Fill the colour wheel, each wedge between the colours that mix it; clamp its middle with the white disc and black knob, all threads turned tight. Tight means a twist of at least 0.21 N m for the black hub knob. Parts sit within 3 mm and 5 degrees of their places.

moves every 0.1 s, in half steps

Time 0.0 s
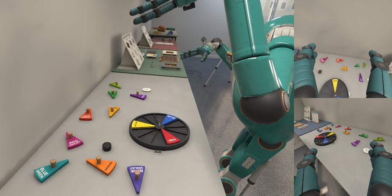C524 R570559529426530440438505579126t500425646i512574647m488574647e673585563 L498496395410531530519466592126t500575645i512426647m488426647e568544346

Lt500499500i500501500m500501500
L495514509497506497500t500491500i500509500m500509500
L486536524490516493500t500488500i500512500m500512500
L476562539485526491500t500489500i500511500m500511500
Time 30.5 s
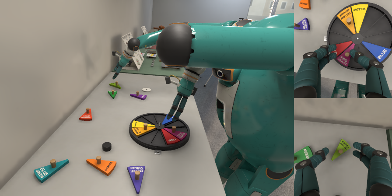C524 R457592542453582533510468594057t500457646i512531647m488531647e556523535 L527588411464592485511520597032t500525646i512476647m488476647e519515353

R494518501t500511500i500496500m500496500 L410480439511506504500
R496512502t500512500 L410486435511508504500
R498506501t500505499i500494499m500494499 L415490431509508505500
Rt500503500i500499500m500499500 L417490427509508505500
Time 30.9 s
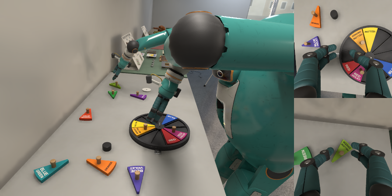C524 R456595542452582533509468594041t500469646i512527647m488527647e555525534 L508584397461592494516514598032t500525646i512476647m488476647e524510329

Rt500505499i500496499m500496499 L420490422511508504500e548478400
Rt500503500i500502500m500502500 L424490418511508506500e555478408
R500500500 L429488413511508506500
L433488412511508504500
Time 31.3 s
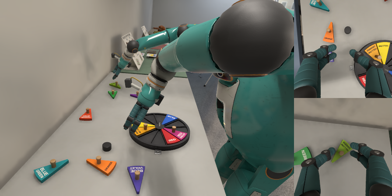C524 R456595542452582533509468594036t500472645i512525646m488525646e555524533 L493582382458591502521508597032t500525646i512476647m488476647e535506309

L438492409511508504500
L443490411511508504500
L453490424508506503500
L466494443505504502500
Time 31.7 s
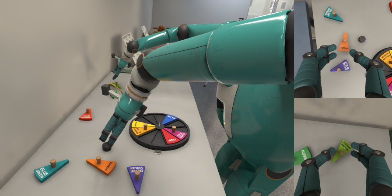C524 R456595542452582533509468594038t500472645i512527646m488527646e555525533 L479579361456589512527501596032t500525646i512476647m488476647e547505297

L483496471
L493498490501500502500
hold
hold
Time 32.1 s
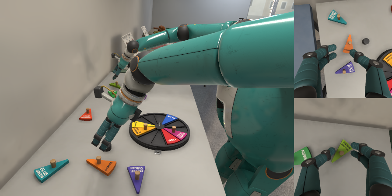C524 R456595542452582533509468594038t500472645i512527646m488527646e555525533 L476579357455588513528500596032t500525646i512476647m488476647e549505295

hold
hold
R500502500 L501502502
L502502504
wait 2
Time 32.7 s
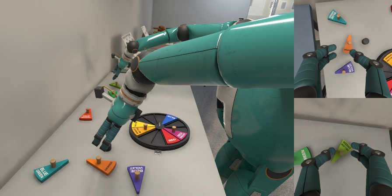C524 R456595542452582533509468594038t500472645i512527646m488527646e555525533 L476579357455588513528500596032t500525646i512476647m488476647e549505295

hold
R504518505t500505500i500495500m500496500
R509534509501500497500
R507544510m500495500
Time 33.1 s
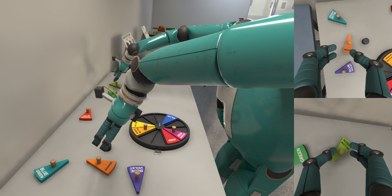C524 R457599543453582533509467594032t500475645i512524646m488525646e555527533 L476579357455588513527500596032t500525646i512476647m488476647e549505295

R503542507t500505500i500495500m500496500
R503538501t500505500i500496500m500496500
R500528500i500496500m500496500
R500516500t500505500i500496500m500496500
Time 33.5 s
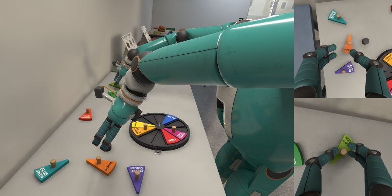C524 R458607544453582533509467594022t500480645i512520646m488520646e554531531 L476579357455588513527500596032t500525646i512476647m488476647e549505295

R500510500t500505500i500496500m500496500
Ri500496500m500496500
Rt500505500i500496500m500496500
Rt500505500i500496500m500496500
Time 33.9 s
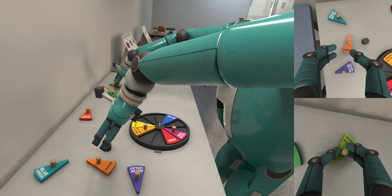C524 R458608544453582533509467594013t500485645i512515646m488516646e554532531 L476579357455588513527500596032t500525646i512476647m488476647e549505295

Ri500496500m500496500
Rt500501500i500501500m500499500
Rt500503498i500499499m500497499
R500496500t500506497i500497499m500495498
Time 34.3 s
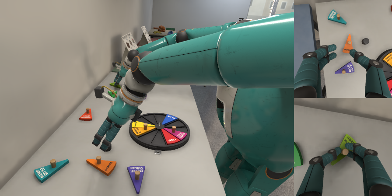C524 R458608544453582533509467594009t500488645i512513646m488515647e554532531 L476579357455588513527500596032t500525646i512476647m488476647e549505295

R500474500t500508496i500495498m500494497
R501446497t500507497i500495498m500494498
R507420486501498502500m500494498
R515412465501494502500
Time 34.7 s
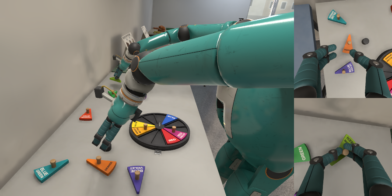C524 R459595541452581533508467594004t500491644i512509644m488514646e556525534 L476579358455588513528500596032t500525646i512476647m488476647e549505295

R529436432501492502500m500493498
R542470403500494500500i500499500
R549494389502494499500
R548498387503494501500
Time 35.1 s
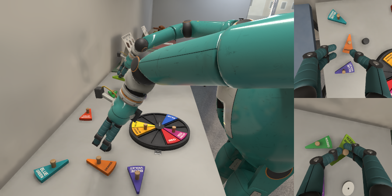C524 R468589521450581531503466594004t500491644i512509645m488514646e560520538 L476579357455588513527500596032t500525646i512476647m488476647e549505295

R549502384500492500500
R550500386500492500500
R548500387502494499500
R548502387503494501500e467508471
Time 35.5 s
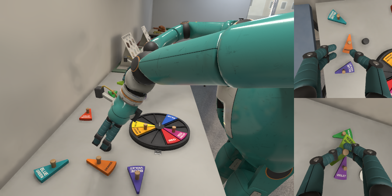C524 R477588499448580529499465594004t500491644i512509645m488514646e556521535 L476579358455588513527500596032t500525646i512476647m488476647e549505295

R548502387501494502500e462510464
R551502388500494500500e459514457
R550500386500492500500
R548500387502492499500
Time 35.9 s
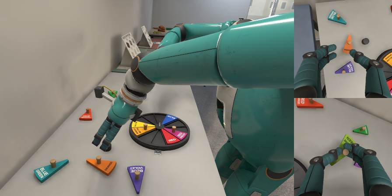C524 R489588471445579526494465593004t500491644i512509645m488514646e548524526 L476579358455588513527500596032t500525646i512476647m488476647e549505295

R548502387503494501500
R548502387501494502500
R550502386500494500500
R548502387500494500500e455500399
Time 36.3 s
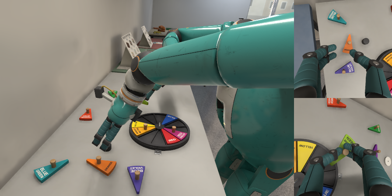C524 R500589446443579524490464593004t500491644i512509645m488514646e538529509 L476579358455588513527500596032t500525646i512476647m488476647e548505295

R545518395501492502500e460484395
R539532411503494501500e472492403
R526544445e488514438
R509544481e498524475
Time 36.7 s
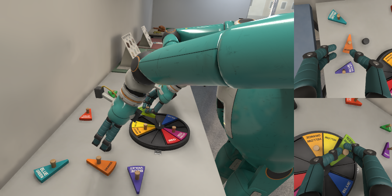C524 R507596430442578524487462592004t500491644i512509645m488514646e532529489 L476579357455588513527500596032t500525646i512476647m488476647e549505295

R502532499
Rt500504499i500498499m500492497
R500500500498498501500
hold
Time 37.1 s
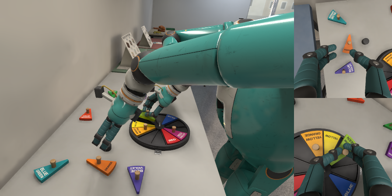C524 R507598431441578523487463592004t500490644i512508644m488513646e532531489 L476579357455588513527500596032t500525646i512476647m488476647e549505295

hold
R499508498504494498500
R498518496506490499500
R498520496
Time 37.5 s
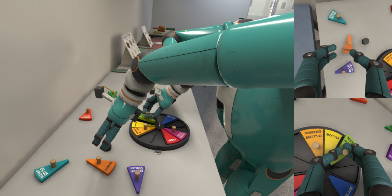C524 R506600430441577522483461591003t500490645i512508644m488513646e532532488 L476579357455588513527500596032t500525646i512476647m488476647e549505295

R499516498500498500500
R500514500
R502510499499500498500
R505506498
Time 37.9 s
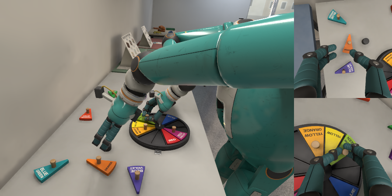C524 R507603430441578522482461590003t500490645i512508644m488513646e532533488 L476579358455588513527500596032t500525646i512476647m488476647e549505295

R505504498497500497500
R500506500494500492500
R495508502493500488500
R496506502494500492500
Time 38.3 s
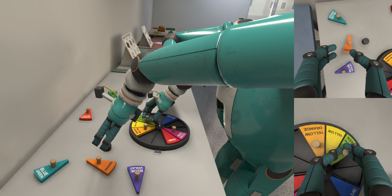C524 R507605430446582518480466592003t500490644i512508644m488513646e533534490 L476579358455588513527500596032t500525646i512476647m488476647e549505295

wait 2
Rt500502499m500496499
Rt500499500i500501500m500499500
Rt500498500i500502500m500501500
Rt500497500i500503500m500503500
Rt500496500i500505500m500504499
Rt500489501i500509501m500509500
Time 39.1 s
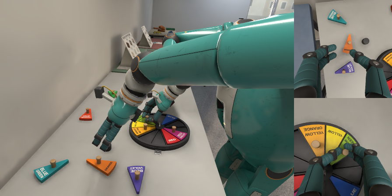C524 R507605430446582518480467592007t500489644i512510644m488516646e533534491 L476579357455588513527500596032t500525646i512476647m488476647e549505295

Rt500483501i500511502m500509500
Rt500481502i500510502m500506501
Rt500481502i500507501
Rt500487502i500504501
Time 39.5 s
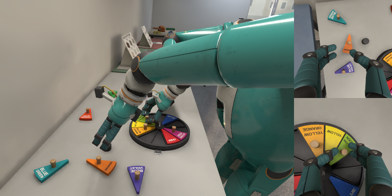C524 R507605431446582518480466592026t500480643i512521646m488524647e533533491 L476579358455588513528500596032t500525646i512476647m488476647e549505295

R500492496t500487503
R502472495t500487504
R498446501499498498500t500487504
R496420515498498496500t500501501i500501500
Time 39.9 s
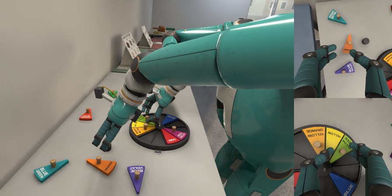C524 R507601430447583518479467592038t500468646i512523647m488524647e532530492 L476579357455588513527500596032t500525646i512476647m488476647e549505295

R492424545497498493500t500507499
R484454582498498490500t500508499
R477482606497498488500t500506499
R477494615496496486500
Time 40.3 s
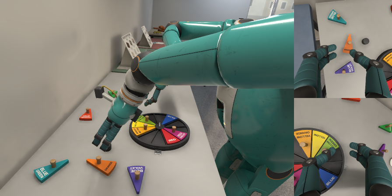C524 R504588443451586516476470592034t500473646i512524647m488524647e537520510 L476579357455588513528500596032t500525646i512476647m488476647e549505295

R477496617498496486500
R478498614498496486500
R477498615498498486500
R478500614496498486500
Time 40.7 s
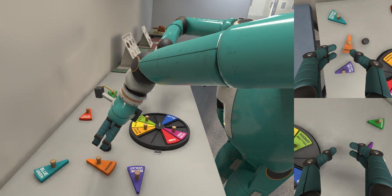C524 R499588471462592512470475592032t500475646i512524647m488524647e551514530 L476579357455588513528500596032t500525646i512476647m488476647e549505295

R478500614496496486500
R477500615498496486500e554476544
R477506611498496486500e542482532
R478516604499498487500
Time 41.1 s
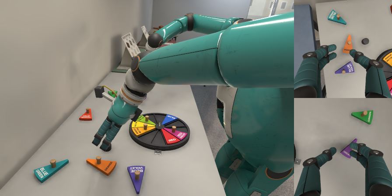C524 R495588493470595509466480592032t500475646i512524647m488524647e563510540 L476579358455588513527500596032t500525646i512476647m488476647e549505295

R486534578500498489500
R492540541499498494500
R497536512500498496500
R500518500
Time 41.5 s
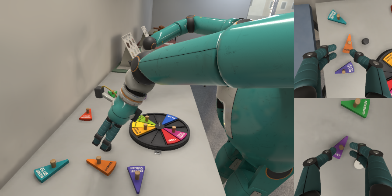C524 R493595506477597508463484592032t500475646i512524647m488524647e564513541 L476579358455588513527500596032t500525646i512476647m488476647e549505295

hold
hold
hold
R500516500t500505500i500495500m500494500
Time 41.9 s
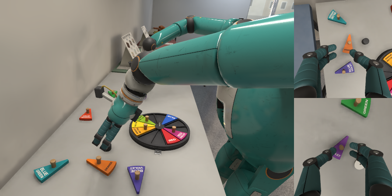C524 R493596506478597508463484592032t500475646i512524647m488524647e564513541 L476579357455588513527500596032t500525646i512476647m488476647e549505295

R500532500501500502500
R500540500t500505500i500495500m500494500
R500540500t500505500i500495500m500494500
R501534502t500505500i500495500m500494500
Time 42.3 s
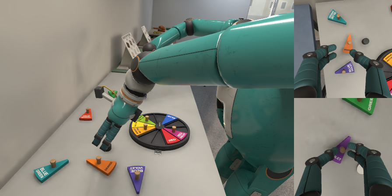C524 R493604506477597509463483591021t500480646i512519647m488518647e563518541 L476579357455588513527500596032t500525646i512476647m488476647e549505295

R500526500t500505500i500495500m500494500
R500516500t500505500i500495500m500494500
R500508500t500505500i500495500
Rt500502499i500499499m500498499
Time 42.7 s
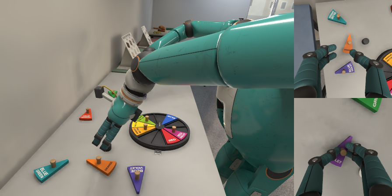C524 R493608506477597508463483591009t500486646i512513647m488512647e563520540 L476579357455588513527500596032t500525646i512476647m488476647e549505295

Rt500504498i500497499m500496498
Rt500506497i500496498m500493497
hold
Rt500506498
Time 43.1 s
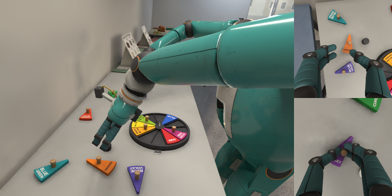C524 R493608506477597508463483591005t500488645i512510645m488511647e562520540 L476579357455588513527500596032t500525646i512476647m488476647e549505295

Ri500498499m500493497
R500494500t500506498m500492497
R500472500i500498500
R501446497
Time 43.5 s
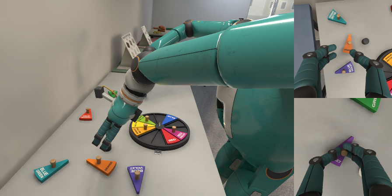C524 R493607506477597508463483591004t500489645i512508644m488511647e563518541 L476579357455588513527500596032t500525646i512476647m488476647e549505295

R508422483499496498500
R521414462498494496500
R535438432500492496500e495464493
R547474405501490497500e479482483
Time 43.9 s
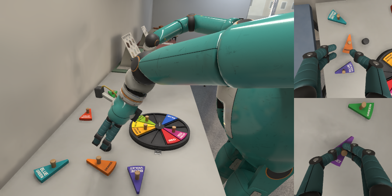C524 R497590498478597507460484590003t500489645i512507645m488511647e564510541 L476579358455588513527500596032t500525646i512476647m488476647e549505295

R556494390501490497500e467498475
R556500390500492496500e458508468
R556502390498492496500e452510460
R555500388498492496500 L500498500
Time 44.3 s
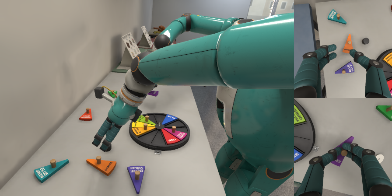C524 R509589474479598506453485587003t500489645i512507645m488511647e556511534 L476579357455588513527500596032t500525646i512476647m488476647e548505295

R557500387498492496500
R555500388498490496500
R556500390500490496500
R556500390500492496500
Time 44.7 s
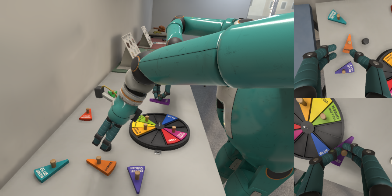C524 R521589450481598504447486584003t500489645i512507645m488511647e543515520 L476579358455588513527500596032t500525646i512476647m488476647e549505295

R556500390498492496500
R556504390498492496500
R551518399501492497500e461520393
R544534413499492498500
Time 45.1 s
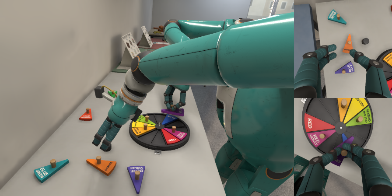C524 R533591427483598504442487580003t500489645i512507645m488511647e533519498 L476579357455588513527500596032t500525646i512476647m488476647e549505295

R527544447
R511546480499498498500
R501530497
hold
